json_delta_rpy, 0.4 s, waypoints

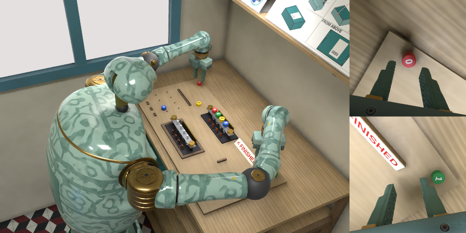R 619 -147 80, -2 0 -100, 89 -46 -2, 37. L 659 452 59, -1 -1 -100, 35 -94 0, 37. Base. Camera -89 -834 1080, 33 68 -65, 91 -41 2

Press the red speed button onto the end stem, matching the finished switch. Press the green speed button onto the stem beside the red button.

{"right": {"position": {"x": 41.3, "y": -40.0, "z": -21.7}, "rotation": {"roll": -0.4, "pitch": -0.7, "yaw": -2.0}}, "left": {"position": {"x": -0.1, "y": 0.0, "z": 0.0}, "rotation": {"roll": -0.1, "pitch": 0.1, "yaw": 0.0}}}
